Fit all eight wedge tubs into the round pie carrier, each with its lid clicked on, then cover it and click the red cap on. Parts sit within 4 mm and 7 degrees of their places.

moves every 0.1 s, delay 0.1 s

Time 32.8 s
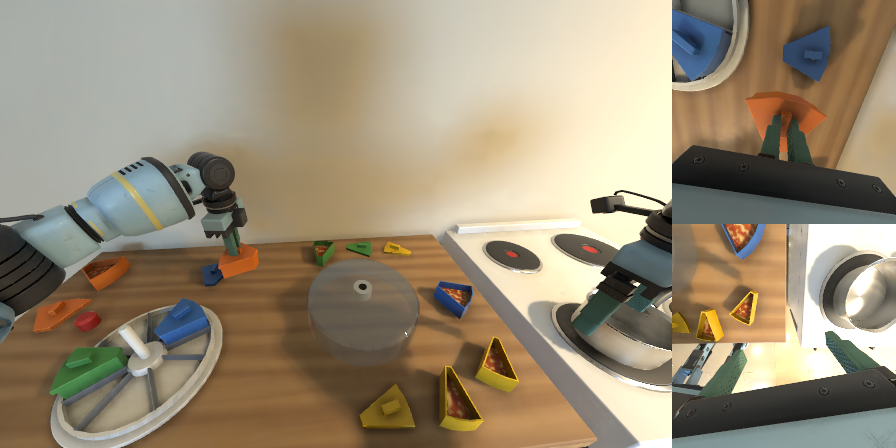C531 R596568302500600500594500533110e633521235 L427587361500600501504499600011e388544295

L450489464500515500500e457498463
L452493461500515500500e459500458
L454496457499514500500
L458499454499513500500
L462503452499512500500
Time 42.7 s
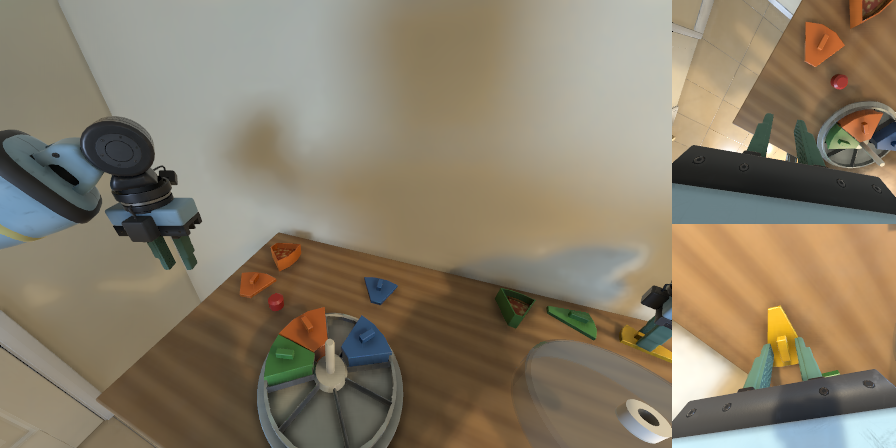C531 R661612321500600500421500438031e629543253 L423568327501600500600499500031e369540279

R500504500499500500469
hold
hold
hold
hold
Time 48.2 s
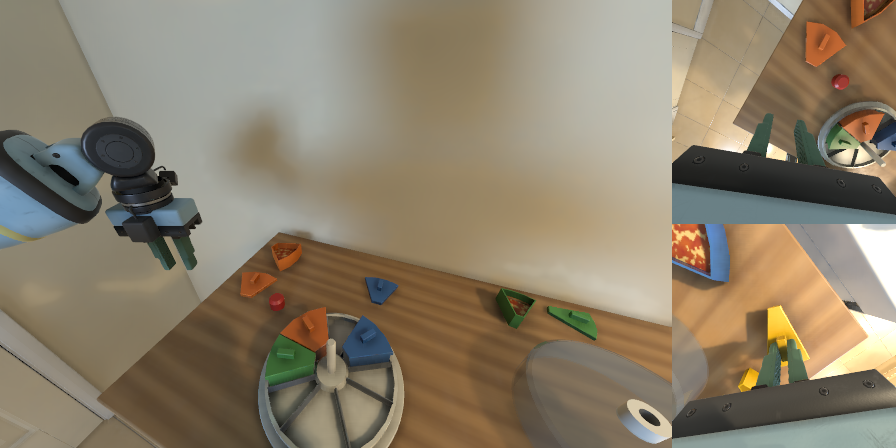C531 R645603224502600501562500421011e620549151 L423568327501600500600499500031e370540279

R500497500
R500481500
R499466502e503496503
R492466508500497500500e507498508
R484472517500493500500e510489510
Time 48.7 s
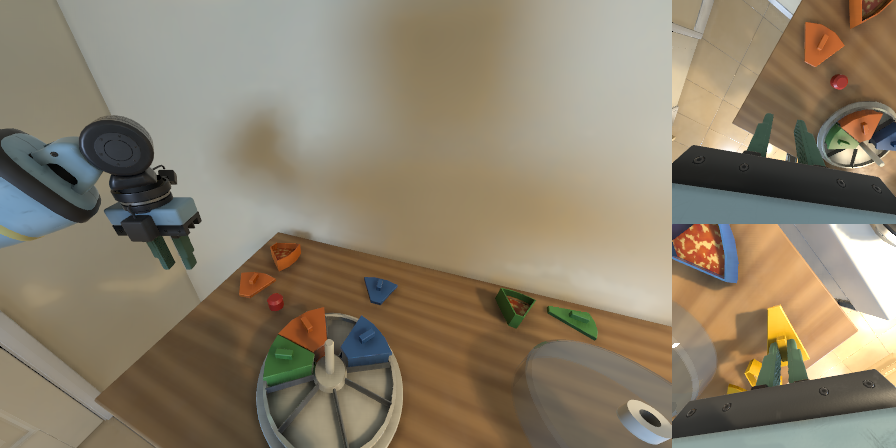C531 R643594224501600500562500422011e620547151 L423568326501600500600499500031e369539278

R471477529500488500500e516484518
R459480538500483501500e523490529
R453483541500478501500e527498539
R451485541500475500500
R449487540500472500500
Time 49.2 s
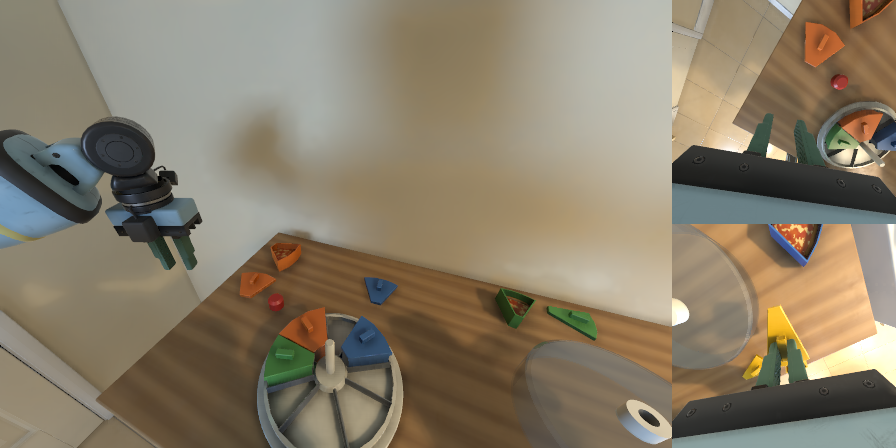C531 R624583241501600500583499444011e629543164 L423568326501600500600499500031e369539278

R448489539500470501500
R446491538500468501500
R445492537500466501500
R445493536500465501500
R444495534500465501500e498496583
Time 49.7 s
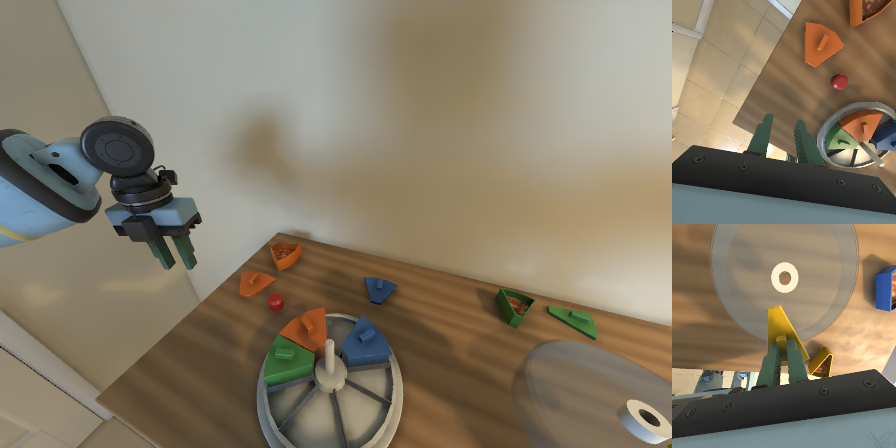C531 R595577262501600500600499501011e641543200 L423568326501600500600499500031e369539278

R443496533500465500500e490492581
R443497532501465500500
R441499531501465501500
R440500529500466501500
R440501528500468501500e459498566
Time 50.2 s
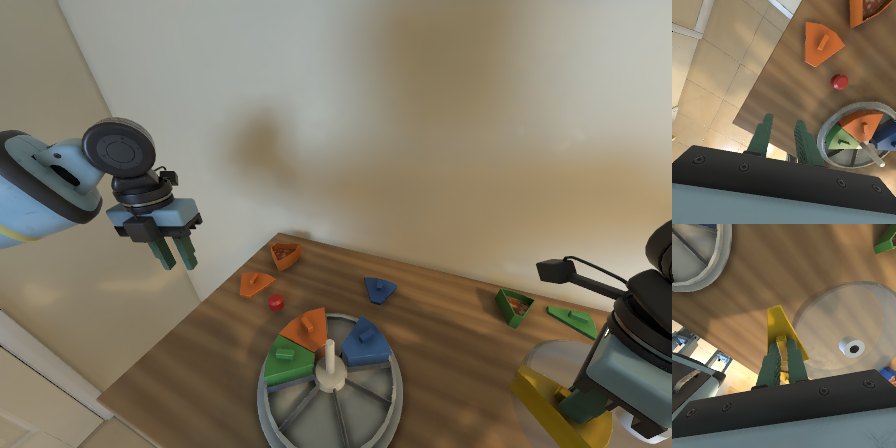C531 R564576279500600500578499562011e633541244 L423568327501600500600499500031e369540278

R440503526500469501500e455495558
R439505525501471500500e451495552
R439507524501473500500e447497546
R439510522501476501500e447501539
R443513519500480501500e448506532
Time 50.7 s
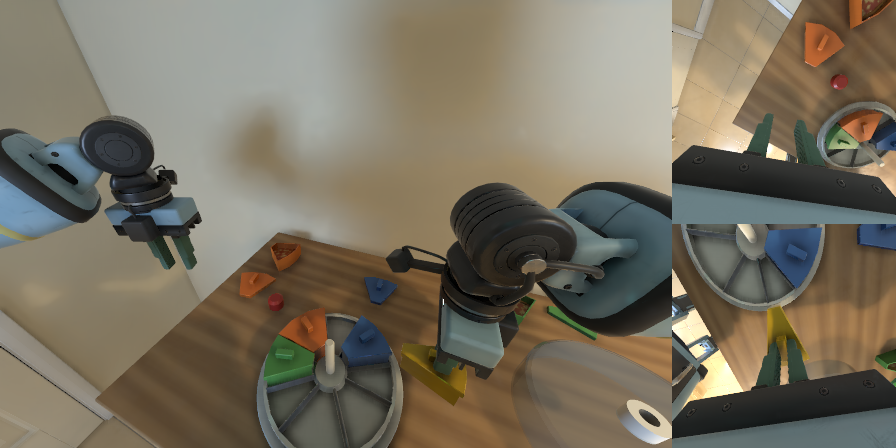C531 R530578292500600500533500594011e607539275 L423568326501600500600499500031e369539278

R456515514500486500500e460507522
R471514510501492500500
R486509506501496501500
hold
hold
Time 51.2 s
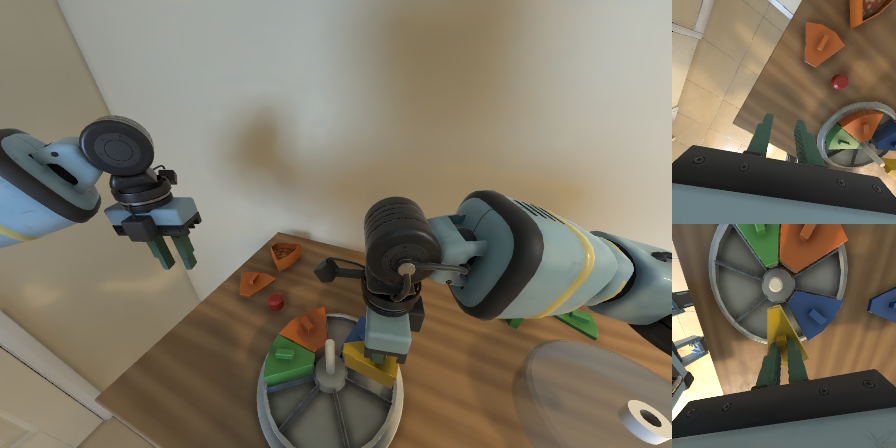C531 R513584297500600500515500599011e588541286 L423568326501600500600499500031e369539278

R501500500
hold
R502506502
R506514504
R506523504
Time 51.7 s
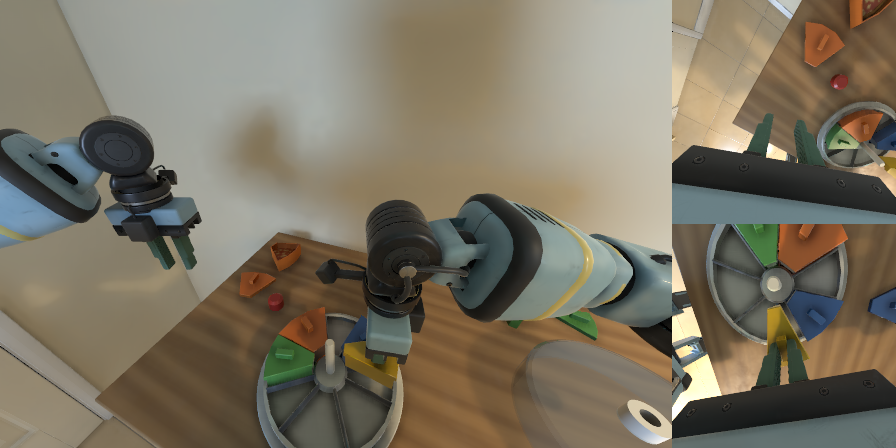C531 R514586298500600501515499599011e588542286 L423568326501600500600499500031e369539278

R504529502
R502526501
R500519500
R500513500
R500511500500499500500
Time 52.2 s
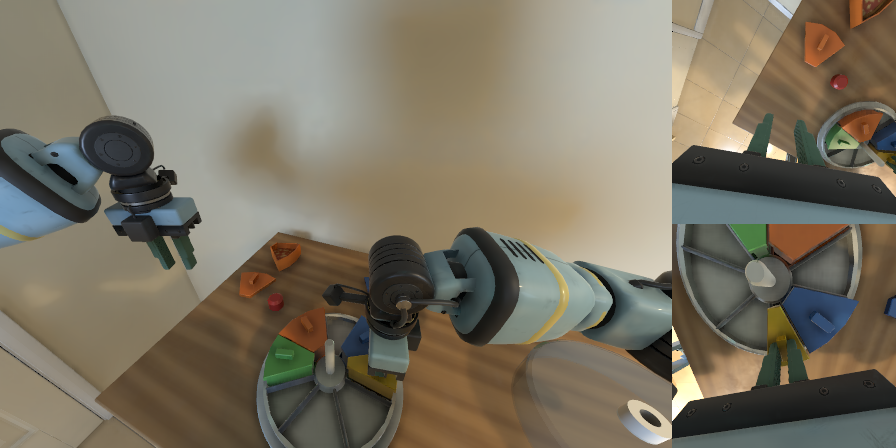C531 R515598299500600500515500599011e590550285 L423568326501600500600499500031e369539278

R500508500
hold
hold
hold
R499501500
R499500500
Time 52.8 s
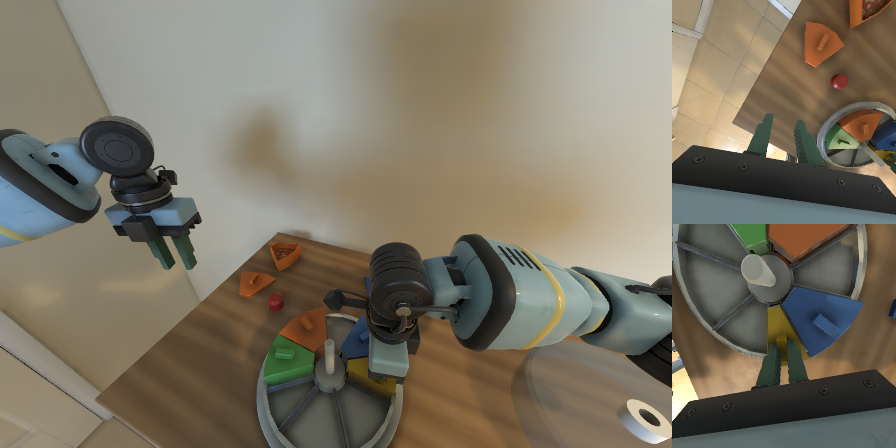C531 R515600299499600501514499599011e591551285 L423568326501600500600499500031e369539278

hold
R500500500500500500520
hold
hold
hold
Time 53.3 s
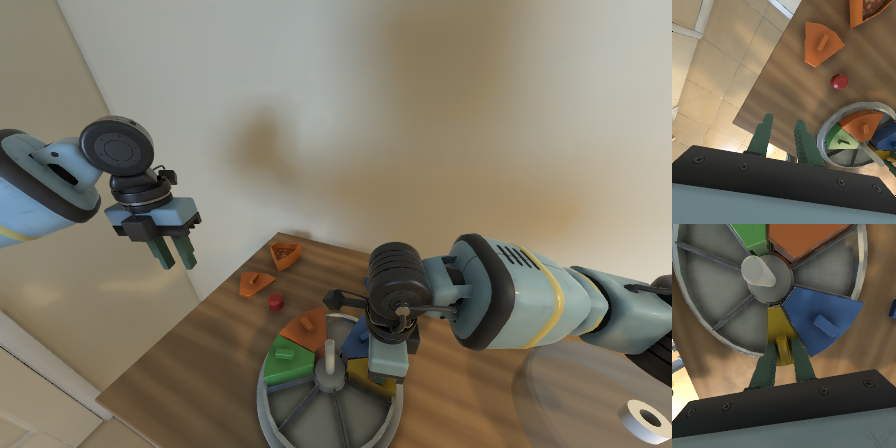C531 R515600299499600501514500599029e591551285 L423568326501600500600499500031e369539278

hold
hold
R500489500
R504480501
R518481505
R536487510
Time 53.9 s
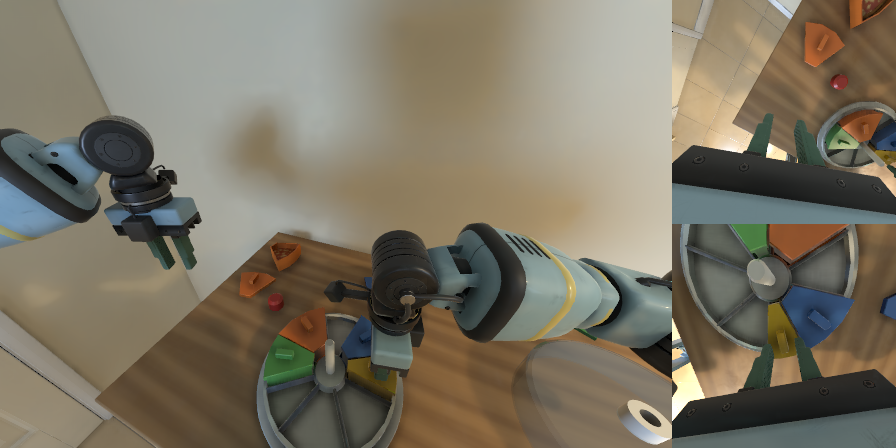C531 R517595299499600501514499599031e591549285 L423568326501600500600499500031e369539278

R551492514
R559495515
R562496516
R562497516500501499500e535495470
R562498517500502499500
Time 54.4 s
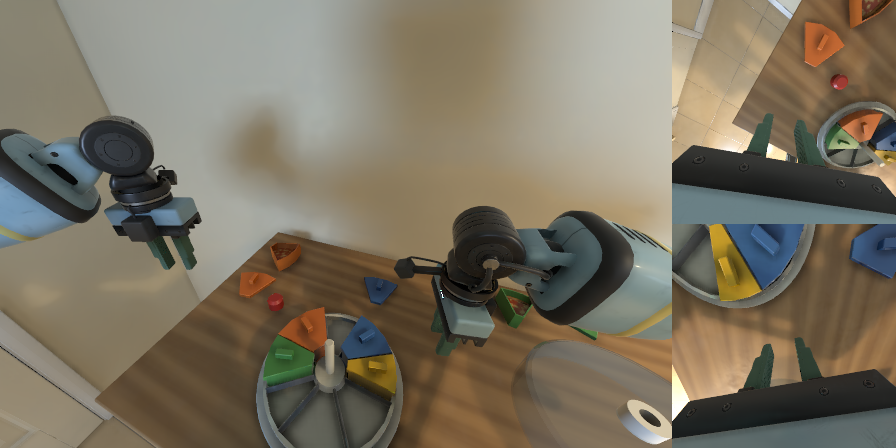C531 R546591307499600501514500599031e611547273 L423568326501600500600499500031e369539278

R562499517500503499500
R562500516500505499500
R562501516500507500500
R562502516500509500500
R562503517500510499500
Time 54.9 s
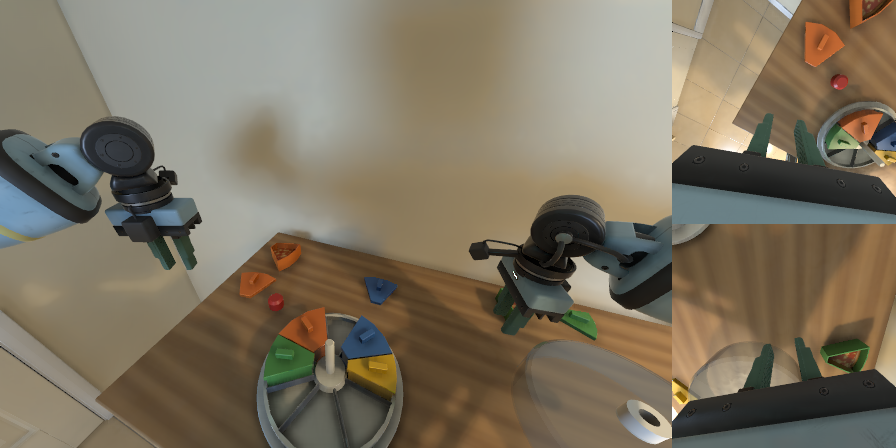C531 R579591317499600500523500597031e625547258 L423568326501600500600499500031e369539278

R562503517500511499500
R562504516500512499500e506497490
R562506516500511499500
R561507516500510499500
R560511516500509500500
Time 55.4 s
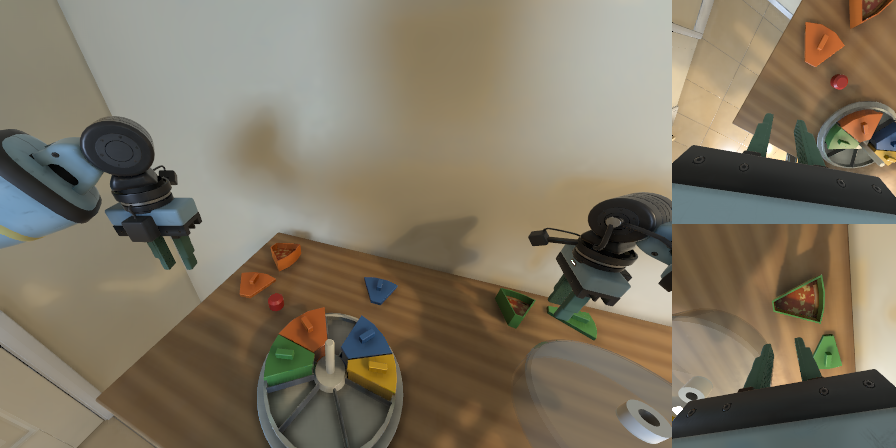C531 R613593326500600500543500590031e629547252 L423568326501600500600499500031e369539278

R556513516501508499500
R543515512501506499500
R528515508501503499500
R513510504
R503503502
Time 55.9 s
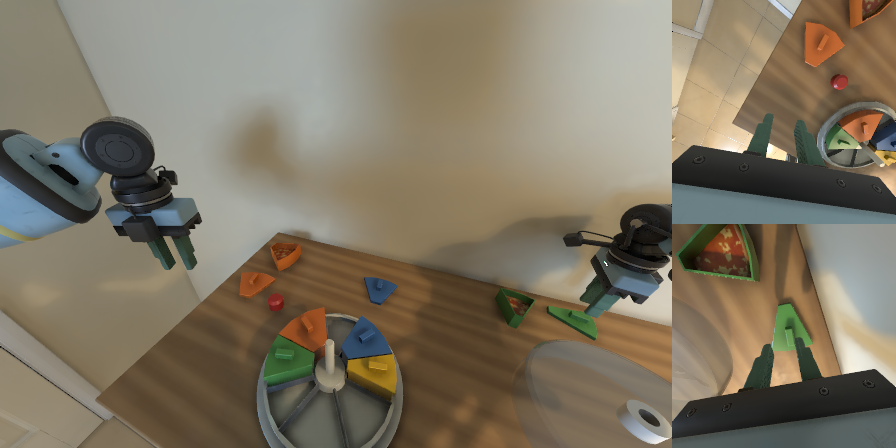C531 R636601332499600500552500585031e627549256 L423568326501600500600499500031e369539278

hold
hold
hold
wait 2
R499500501
hold
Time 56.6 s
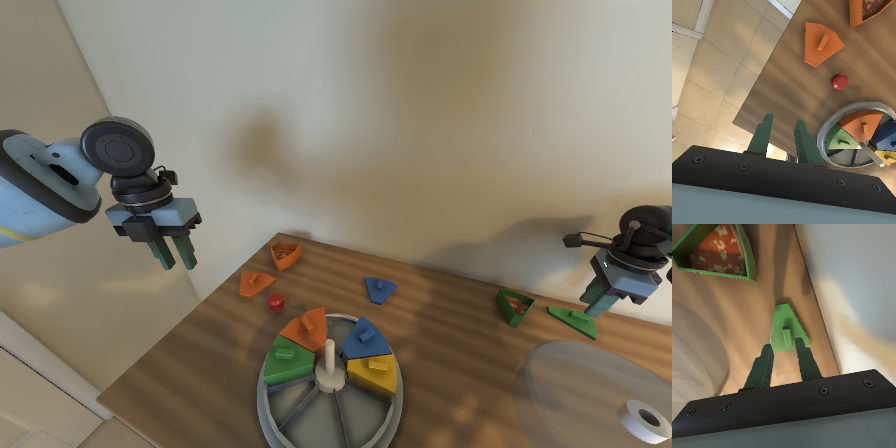C531 R636601333500600501552499585031e626549256 L423568326501600500600499500031e369539278

hold
hold
R502509501500503500500
R504518503500505500500
R504523502
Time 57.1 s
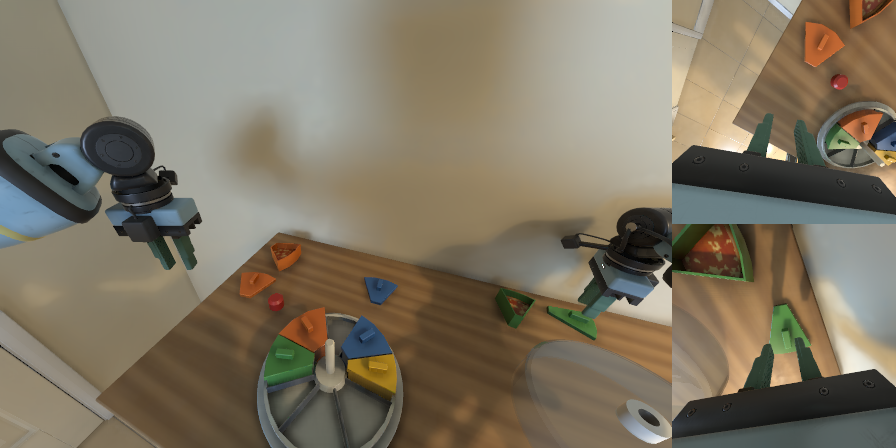C531 R637603333500600501555499584031e626550257 L423568326501600500600499500031e369539278

R502523501500501500500
R500518500
R499511500
R500505500
hold
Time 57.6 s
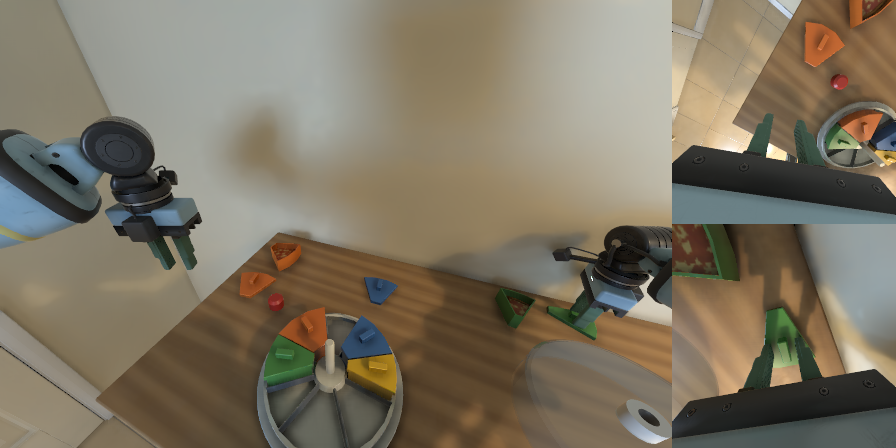C531 R638612334500600501556499583031e625554258 L423568326501600500600499500031e369540278

hold
R500503500500500500469
hold
hold
hold
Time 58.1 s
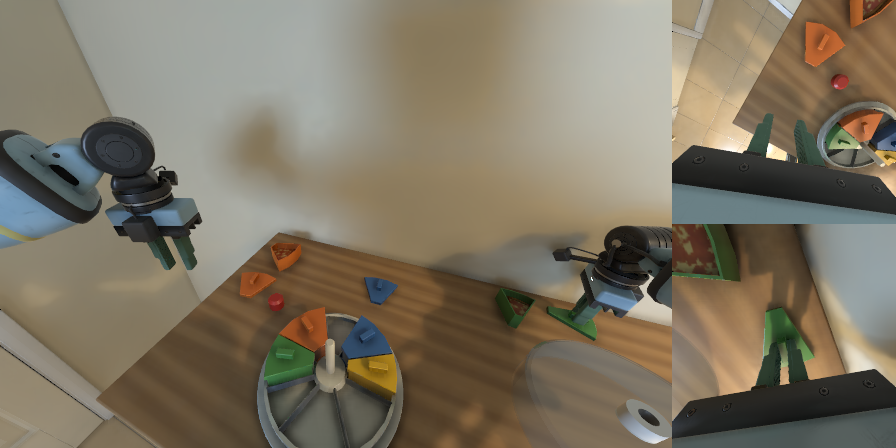C531 R637612334500600501556499583011e625554258 L423568327501600500600499500031e369540279

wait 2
R501493500500497500500
R500482500500492500500
R497470498500481500500
R493465495499470500500
R488469492499464500500
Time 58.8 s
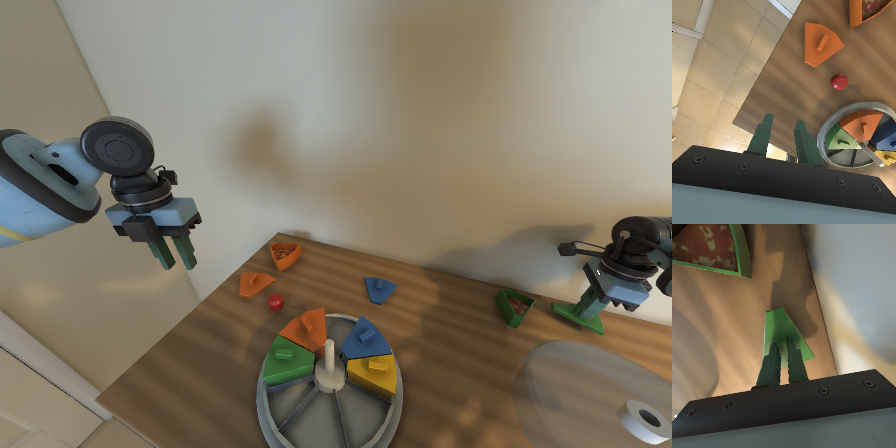C531 R637605333500600501543499590011e626551257 L423568326501600500600499500031e369539278

R484477491499462500500
R480484491499462500500
R477489493499462501500
R475495499499462501500e500495500
R475498507500462501500
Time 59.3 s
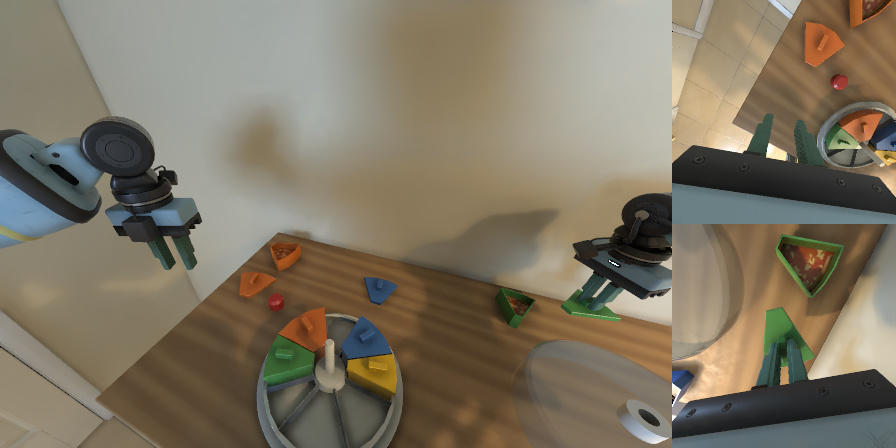C531 R628593329500600500475500597011e629547252 L423568326501600500600499500031e369539278

R478500517500463500500
R482501525499464500500
R486501527499470500500
R489500524500477500500
R494500514501487500500
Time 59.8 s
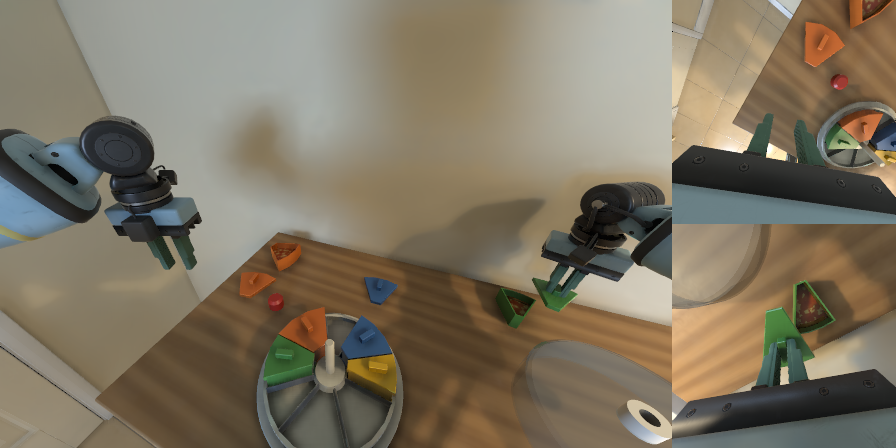C531 R617592338499600499420500560011e622545262 L423568326501600500600499500031e369539278

R498500505
hold
hold
R491502498
R481505496
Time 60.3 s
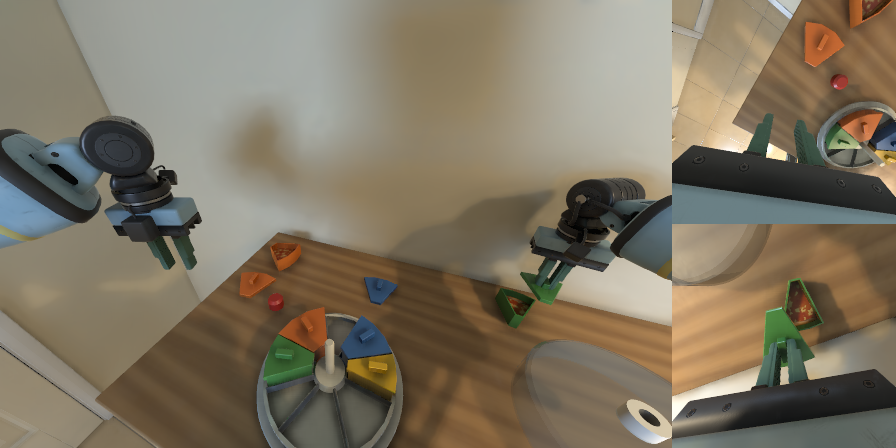C531 R615592342499600500414499551011e619545265 L423568326501600500600499500031e369539278

R475508495
R475510494500501500500
R483512496
R493514498
R498513500
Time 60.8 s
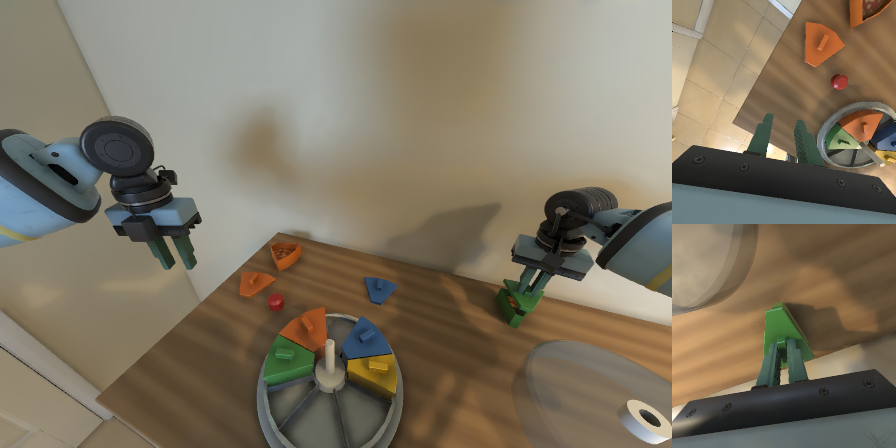C531 R604597339500600500414500552011e620548264 L423568326501600500600499500031e369539278

R500509500
R500507500
R500508500
R500509500
R500509500
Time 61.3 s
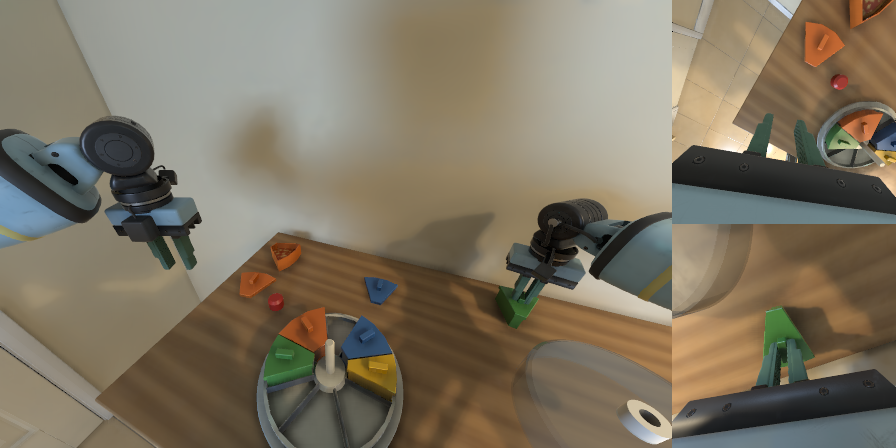C531 R604602339499600500414499552011e620550264 L423568326501600500600499500031e369539278

R500513500
R500516500
hold
R501516500
hold
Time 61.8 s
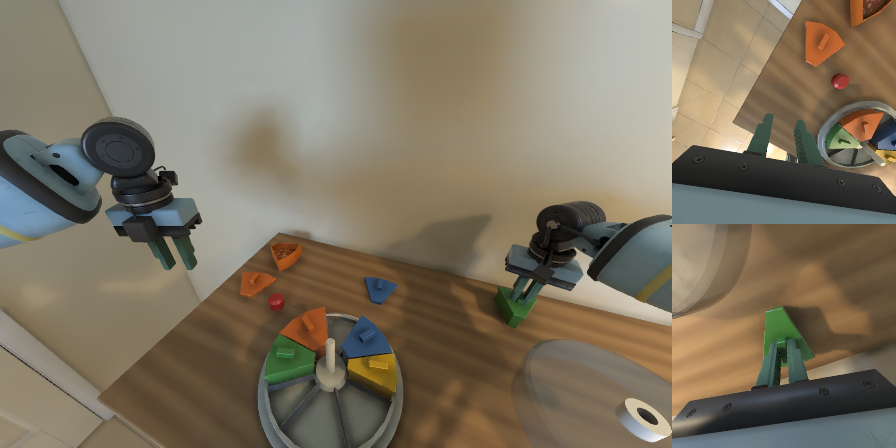C531 R604603340499600501414499552011e620551265 L423568327501600500600499500031e369540279

hold
R500507500
R499497500
R494484499
R484470498
R465468495
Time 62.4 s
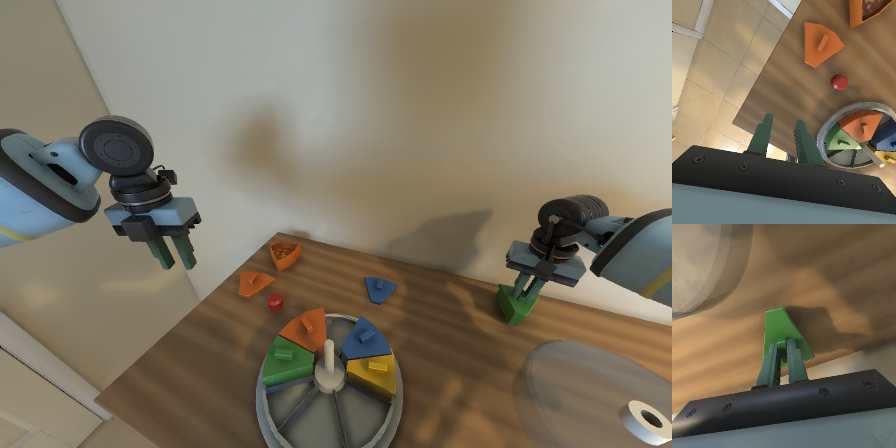C531 R602598338499600500414499552011e620549264 L423568326501600500600499500031e369539278

R448473493
R440480492e488489512
R437484491
R437489490500499501500
R436491490500497501500
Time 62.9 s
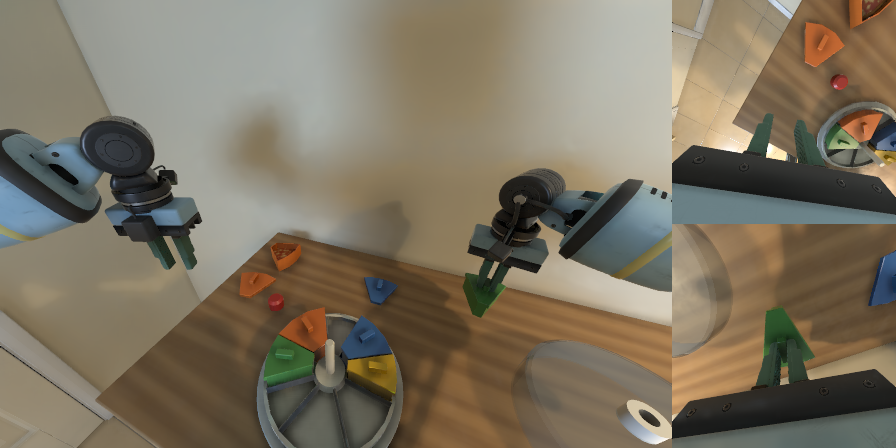C531 R573587334500600500414500551011e615544269 L423568326501600500600499500031e369539278

R436491491500494501500
R436492491500492500500
R436494490500491500500
R436494490500490500500
R437494491500489501500e460493520
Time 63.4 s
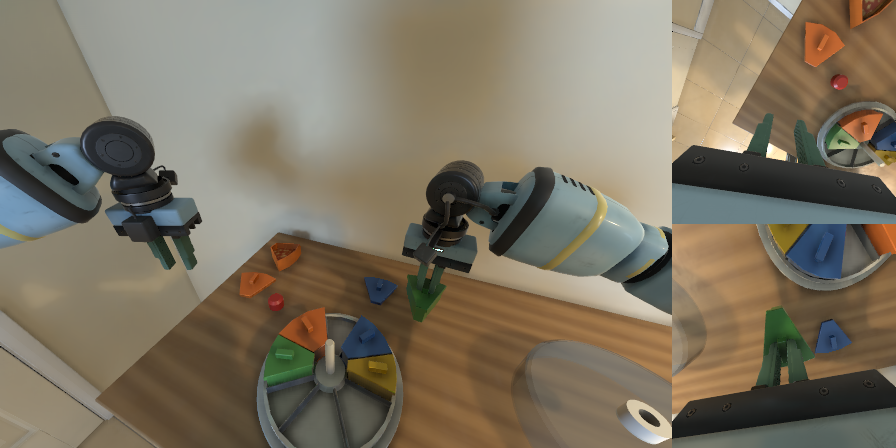C531 R538582328500600500408500540011e599542280 L423568326501600500600499500031e369539278

R436495491500490501500e456492518
R437498490500491500500
R440500490500492500500
R453506493500494500500
R469509496
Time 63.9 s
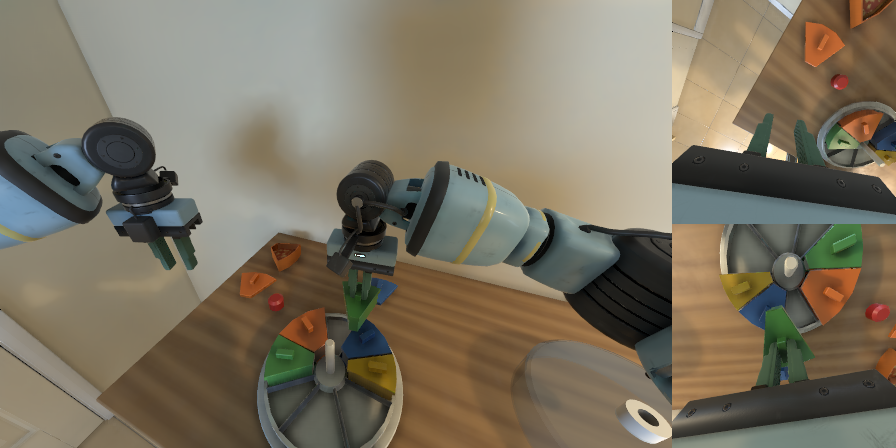C531 R505582323500600500403500523011e575539289 L423568327501600500600499500031e369540278

R485507498500499501500
R496502499
hold
hold
R500502500
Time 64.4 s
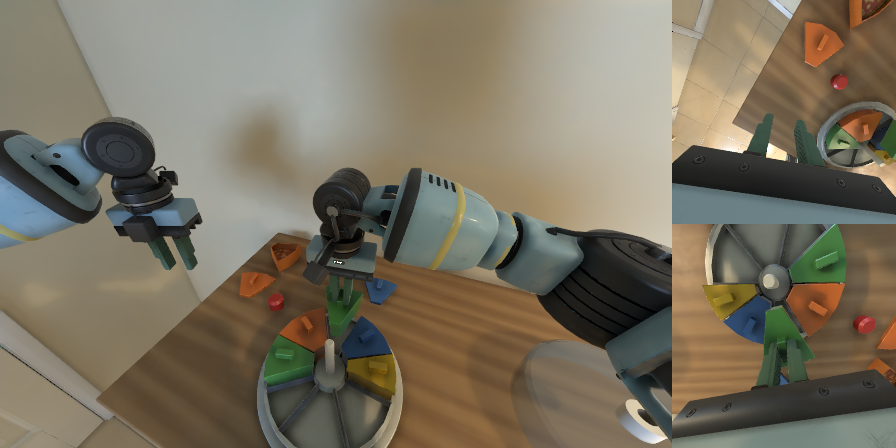C531 R499584322499600500402499522011e568540291 L423568327501600500600499500031e369540278

R499511500
R499520500
R500527500
R500529500
R500523500
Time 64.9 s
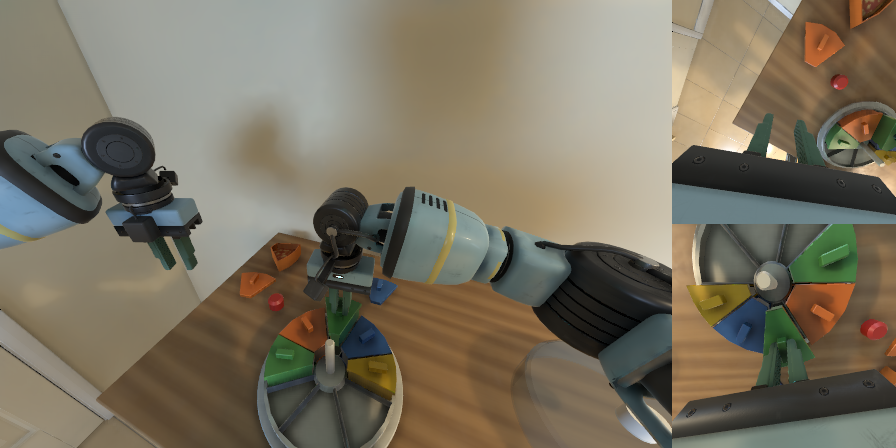C531 R499593322499600500402499522011e568545291 L423568327501600500600499500031e369540278

R500516500
R501512500
R501511500
R500506500
hold
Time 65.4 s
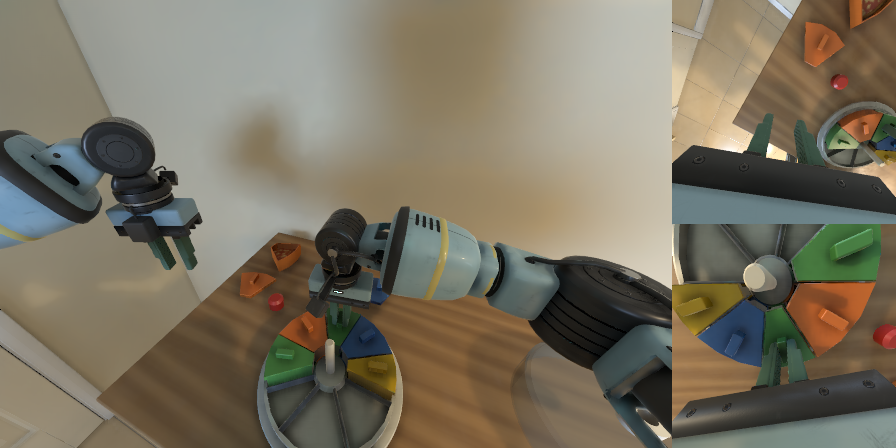C531 R499601322499600500402499522011e569550291 L423568327501600500600499500031e369540279

hold
R500501500
R500500501
hold
R500500500500500500520
R500500500
hold
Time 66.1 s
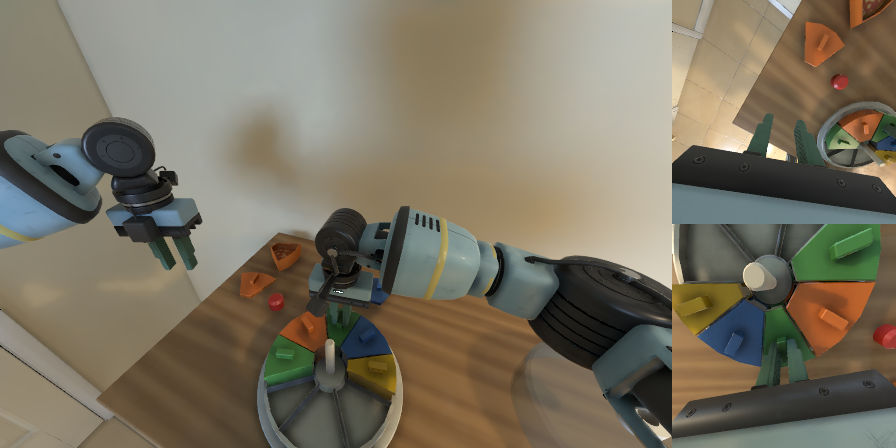C531 R499601322499600500402500522018e569549291 L423568327501600500600499500031e369540278

hold
hold
hold
R500489500
R502479503
R511478516500501500500
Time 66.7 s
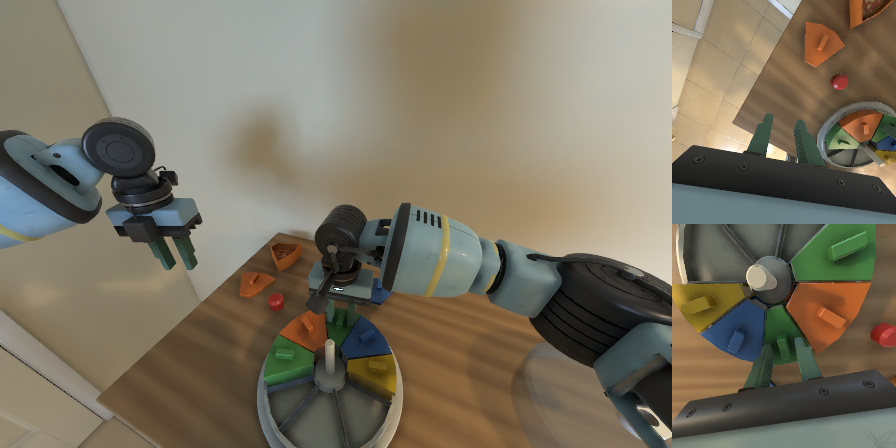C531 R499597322499600500402499522031e569549291 L423568327501600500600499500031e369540278

R522484529500502500500
R531493542500503500500
R536503549500504499500
R538513551500504499500
R535519547500504500500
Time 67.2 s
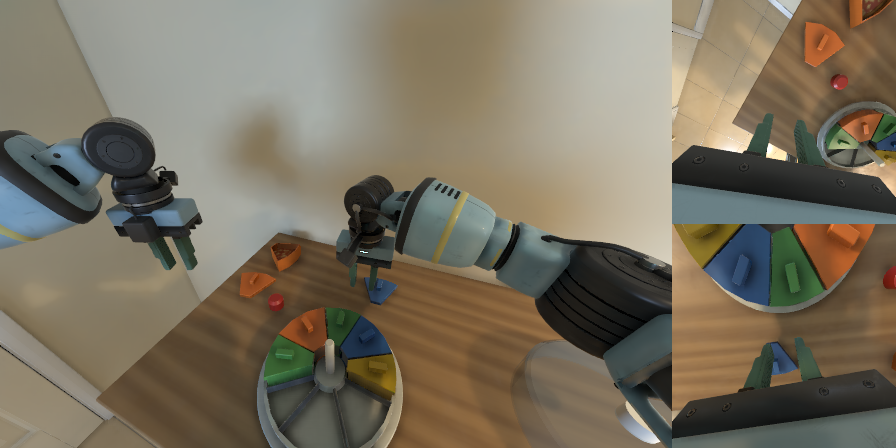C531 R513593342500600499404500527031e570545291 L423568327501600500600499500031e369540278

R528520537501503500500
R519515526
R510508514
hold
hold
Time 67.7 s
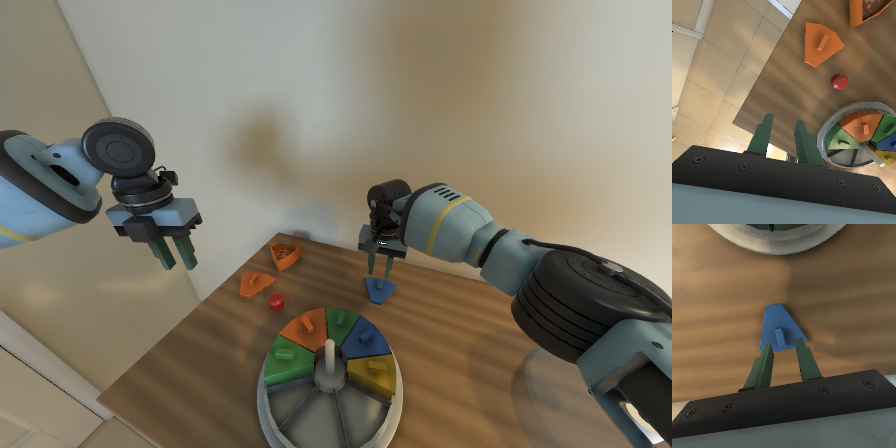C531 R524600357499600500405499530031e563548291 L423568327501600500600499500031e369540278

R500500500
R501502500500501500500
R502509500
R504518499
R504524498
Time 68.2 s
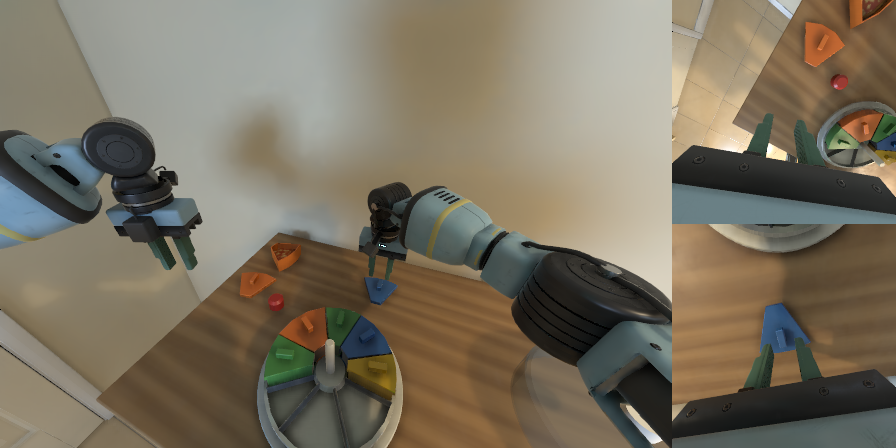C531 R524603357499600500405499531031e564548291 L423568327501600500600499500031e369540278

R502524499
R499518500
R499511500
R500505500
R500503500
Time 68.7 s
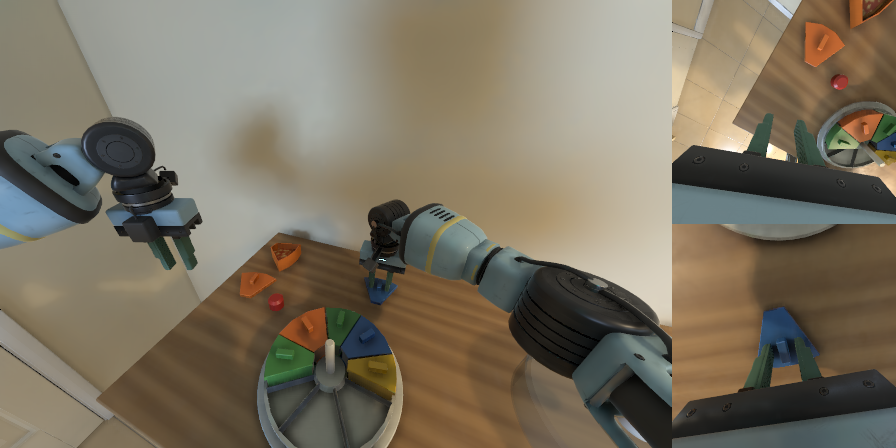C531 R525612357499600500405499531031e565554291 L423568327501600500600499500031e369540278

hold
hold
R500503500500500500469
hold
hold
hold
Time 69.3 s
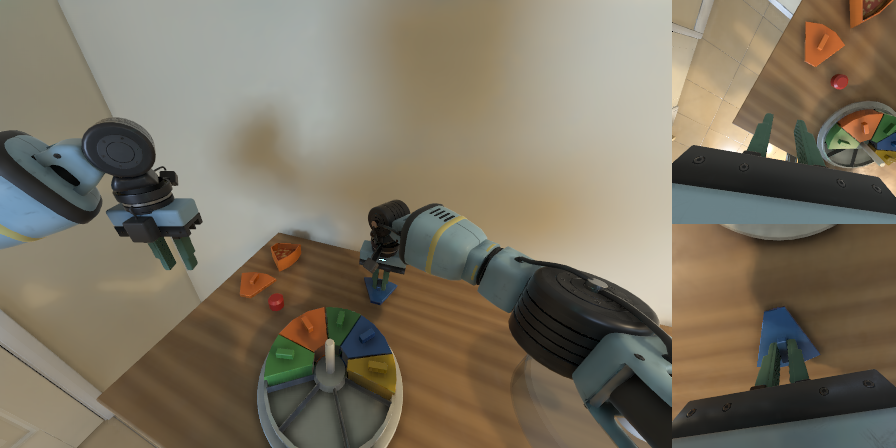C531 R525612357499600500405499531011e565554291 L423568327501600500600499500031e369540279

hold
hold
R502495498500501500500
R506486495500503500500
R519477485500507500500
R532474473499511500500
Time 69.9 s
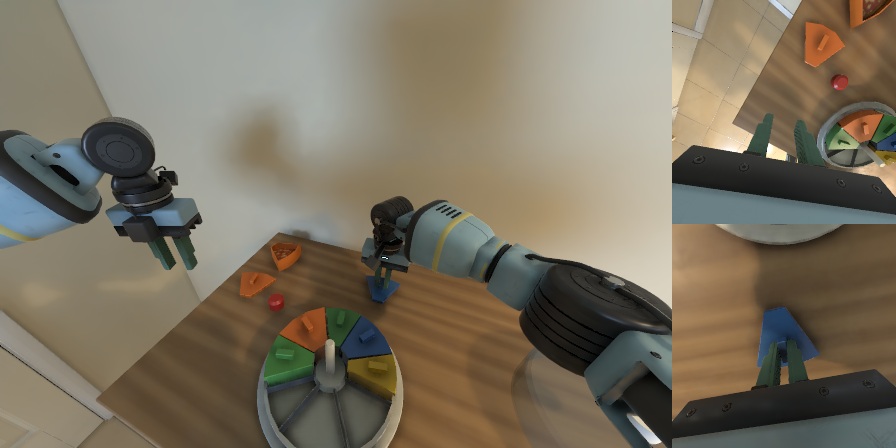C531 R527608355499600500406499534011e568552290 L423568327501600500600499500031e369540278

R540475466499515501500
R544478463499519501500
R546480461499522500500
R547481460499525500500
R547483460499527500500
